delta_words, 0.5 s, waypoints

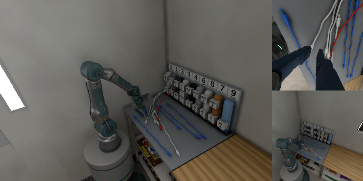R -23 794 1021, 30 95 -2, 95 -30 -5, 21. Base. Camera 867, -6 48 88, 99 13 0

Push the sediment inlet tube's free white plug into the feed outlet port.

R left 1 tipaway 0 B477512500
